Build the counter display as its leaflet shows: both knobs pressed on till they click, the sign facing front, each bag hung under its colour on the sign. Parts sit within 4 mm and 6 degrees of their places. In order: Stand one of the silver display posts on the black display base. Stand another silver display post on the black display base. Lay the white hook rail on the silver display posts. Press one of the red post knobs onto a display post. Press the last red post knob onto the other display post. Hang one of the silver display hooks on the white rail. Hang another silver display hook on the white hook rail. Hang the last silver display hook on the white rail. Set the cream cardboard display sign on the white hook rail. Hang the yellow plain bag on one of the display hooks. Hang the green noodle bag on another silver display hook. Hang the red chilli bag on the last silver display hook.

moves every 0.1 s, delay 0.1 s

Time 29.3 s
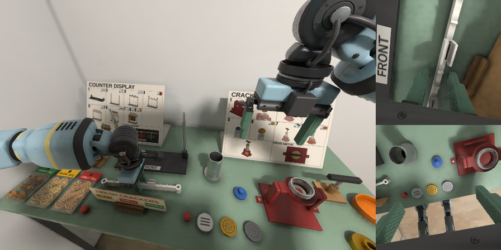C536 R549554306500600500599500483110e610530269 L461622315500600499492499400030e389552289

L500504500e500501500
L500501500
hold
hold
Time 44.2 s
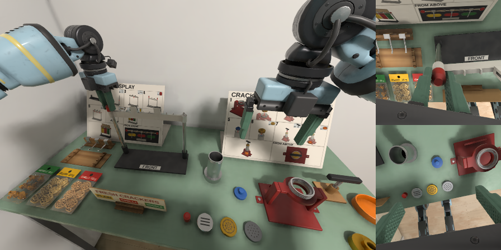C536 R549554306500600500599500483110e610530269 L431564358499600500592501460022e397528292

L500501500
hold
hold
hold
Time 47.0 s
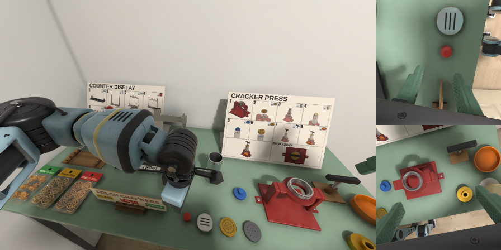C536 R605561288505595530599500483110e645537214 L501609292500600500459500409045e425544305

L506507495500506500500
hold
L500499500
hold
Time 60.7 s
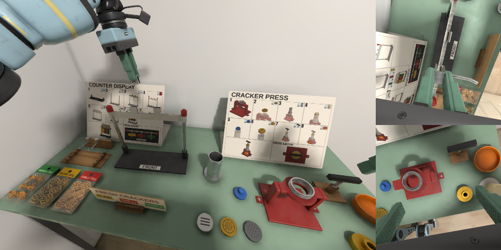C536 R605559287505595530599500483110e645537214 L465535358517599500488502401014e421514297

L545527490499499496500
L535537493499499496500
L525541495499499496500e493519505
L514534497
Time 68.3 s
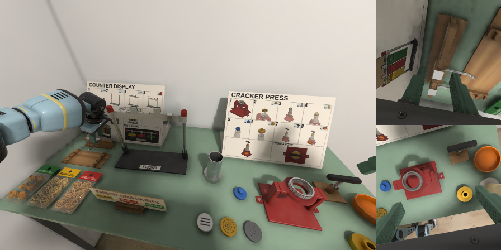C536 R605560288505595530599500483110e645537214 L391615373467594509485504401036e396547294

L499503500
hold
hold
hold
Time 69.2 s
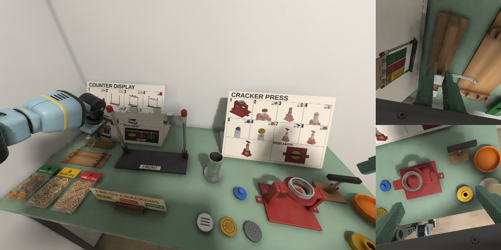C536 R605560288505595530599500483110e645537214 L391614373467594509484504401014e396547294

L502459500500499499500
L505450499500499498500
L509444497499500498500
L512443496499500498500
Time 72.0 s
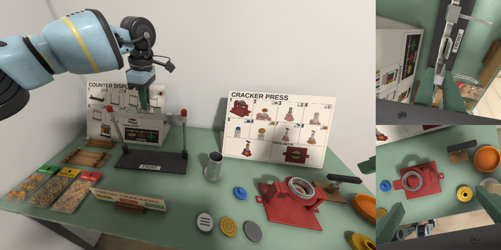C536 R605559287505595530599500483110e645537214 L466561354490600502490501401014e419520298

L499509501
L500509500
L500510500
L500509500
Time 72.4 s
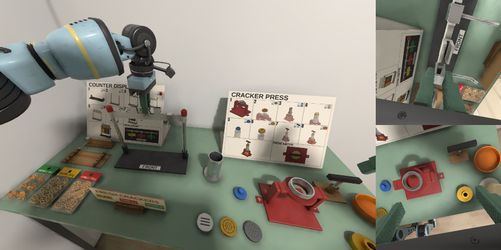C536 R605559287505595530599500483110e645537214 L466564354490600502490501401014e418521299

L500506500
L499503500500500501500
L498502500500500502500
L498501501500500504500
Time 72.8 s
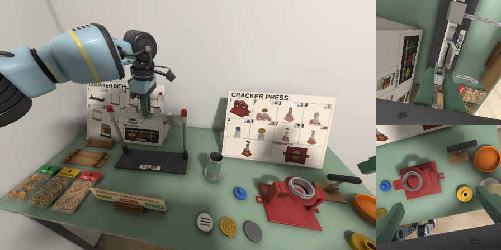C536 R605559287505595530599500483110e645537214 L466567354489599502490501401014e417522299

L498501501501500508500
L498501500502500513500
L499501500502500515500
L500501500501500513500e519492501
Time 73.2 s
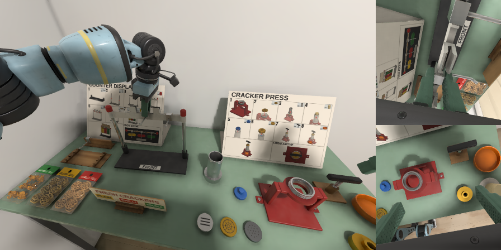C536 R605559287505595530599500483110e645537214 L465567355472596504490501401014e423521300

L501502500501500508500
L502501500501500504500e508494499
Le505495499
L500501500
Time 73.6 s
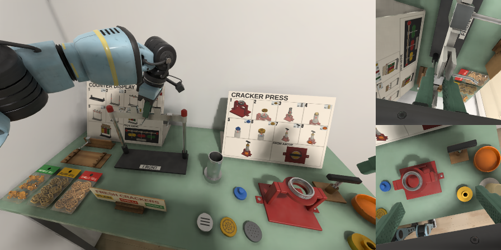C536 R605560287505595530599500483110e645537214 L465568355464593505490501401014e428518300

hold
hold
L500501500499500500522
hold
L500501500500500500500
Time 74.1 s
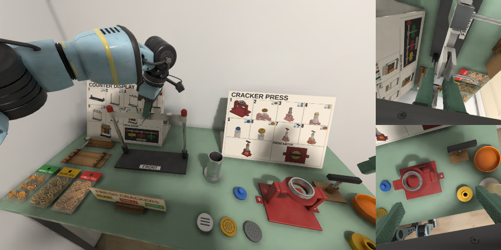C536 R605559287505595530599500483110e645537214 L465568355464593504490501401020e428518300

hold
hold
hold
L500494500
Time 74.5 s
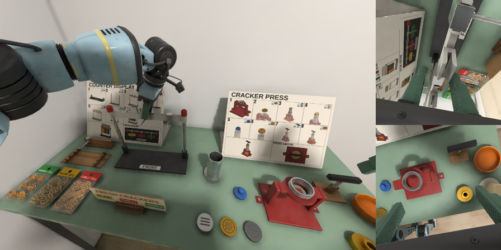C536 R605559287505595530599500483110e645537214 L465568354464593504490501401036e428518300

L500487500
L499476500
L496466500
L487458502501500499500
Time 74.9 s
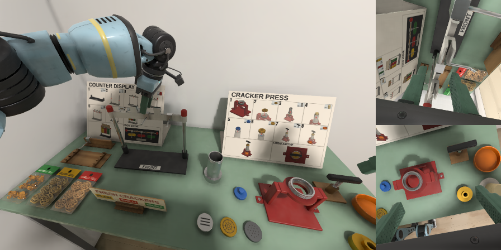C536 R605559287505595530599500483110e645537214 L465560355464593505490501401036e428516299

L477457505
L464465508500501500500
L453478511500501500500
L446493513
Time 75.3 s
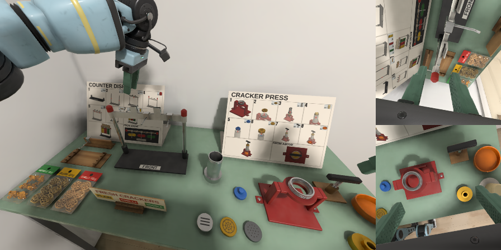C536 R605559287505595530599500483110e645537214 L452543357465594506489502401036e426510296

L443505513
L444515513500501500500
L446522512e470511494
L448528512e473512494
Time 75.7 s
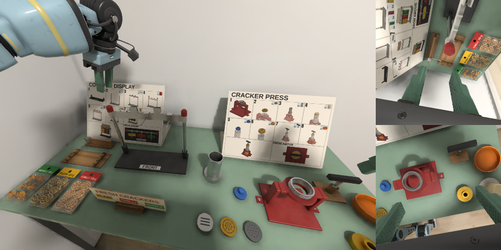C536 R605559287505595530599500483110e645537214 L428547363466594506488502401036e413512293

L450531511
L452535511501501500500
L454538511
L458542510
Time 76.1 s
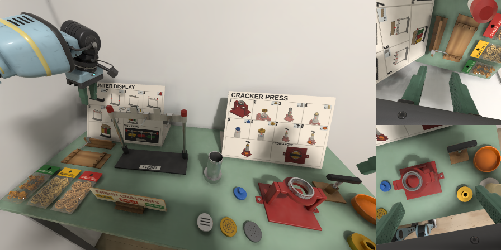C536 R605560288505595530599500483110e645537214 L406562368466594507487503401036e402519292

L461545509
L465548508
L470550507
L476551505501501500500
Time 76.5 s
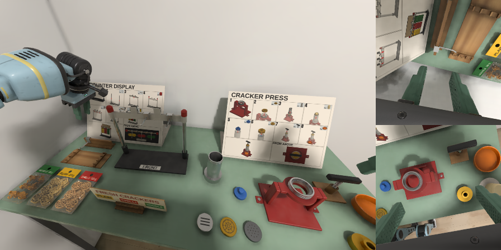C536 R605560288505595530599500483110e645537214 L389582372466594507487502401036e396530292

L483549504
L489538502
L495525501
L498512501
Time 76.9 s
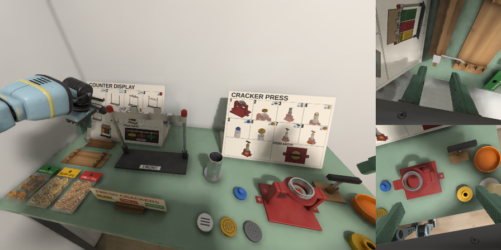C536 R605560288505595530599500483110e645537214 L382601373466594508486503401036e394540292

hold
L501500500
hold
L500501500
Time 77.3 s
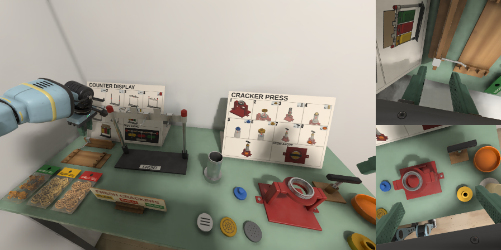C536 R605560288505595530599500483110e645537214 L382603374466594508486503401036e394541293

L499505501
L497511501500501499500
L495518503
L494523504500501500500
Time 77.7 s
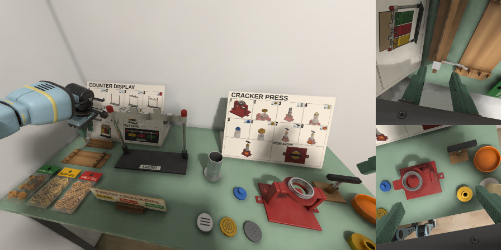C536 R605560288505595530599500483110e645537214 L381606374467594508485504401036e395543293

L495522503
L495518502500501500500
L496512502
L497507501500501500464
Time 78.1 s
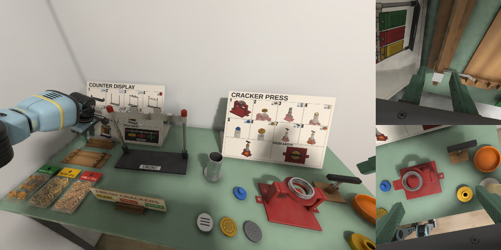C536 R605560288505595530599500483110e645537214 L379615375467594508484503401036e397548295

L499503500
hold
hold
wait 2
L500497500
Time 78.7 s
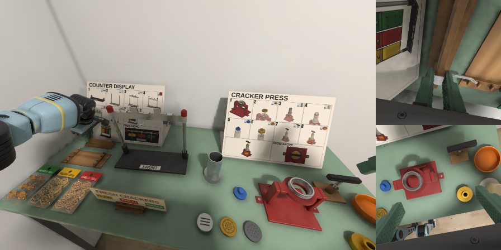C536 R605560288505595530599500483110e645537214 L378617375467594509483503401014e397549295

L500492500
L500483498
L500475495
L499466486e480476486
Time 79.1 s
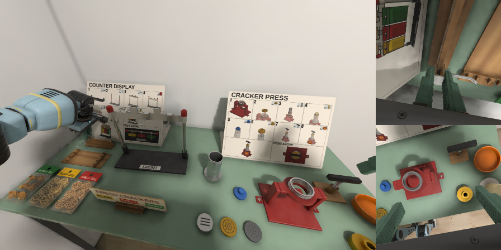C536 R605560288505595530599500483110e645537214 L378611375467594509483504402014e396547294

L497462477
L495465468
L494472463
L494484469500499500500
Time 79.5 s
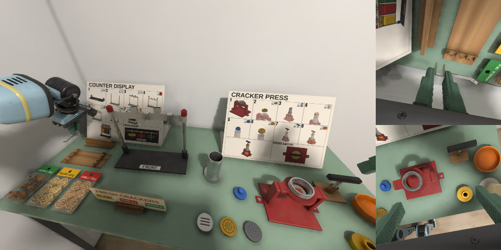C536 R605559288505595530599500483110e645537214 L377596364467594509483504402014e384537285

L495493479
L497498489
hold
hold
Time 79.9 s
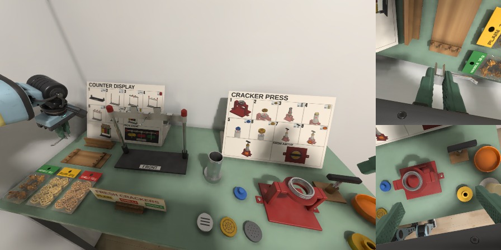C536 R605560287505595530599500483110e645537214 L375593355467594509484504401014e376536276

hold
L501499500
R500495500e500500502 L500495500e499499499
R500488500e500497504 L500487500e499498499
R500481499501500500500e499493505 L499480500501500500500e498494499
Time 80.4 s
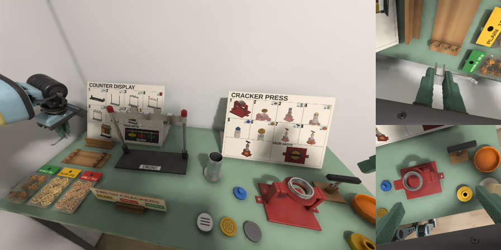C536 R605559288505595530599500483110e645538215 L375592356467594509484504401014e376537276

R500475499e499491506 L499474500e499490499
R500478499e499488506 L500477500e500489500
R500483500e499488504 L500483500e502490499
R500483500e499488502 L500484500e502489498
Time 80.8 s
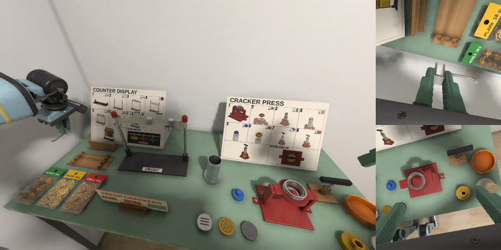C536 R605557290505595531599500483110e645542220 L376590359467594510484504401014e376540278

R500481500e498486501 L500481500501500500500e502486498
R500480499501500499500e498483499 L500479500e502482498
R500480499e498483499 L500480500e504481499
R500480500e497483500 L500480500e505482499
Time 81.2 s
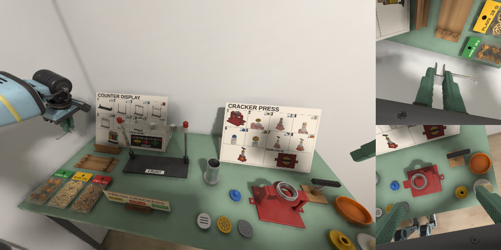C536 R606558294506595532599500483110e645545224 L376591363467594511484506401014e378544282

R500480501e497481498 L500479500e505480498
R500481500e496483498 L500482499e506481498
R500483500e496484498 L500484499e508482499
R501488501499500500500e495485497 L500489500499500500500e511484499
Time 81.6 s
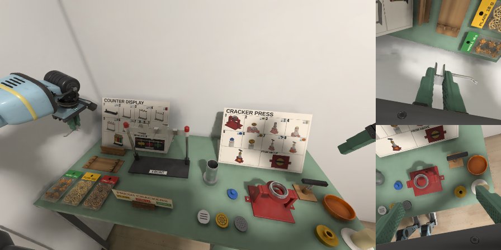C536 R607560302505595532599500483110e645549232 L378593371467594511484505401014e381547289

R501497502498500500500e496492499 L500499500498500500500e511492501
R500503502498500500500e497501501 L500504500e505500502
L500505500
L500498500
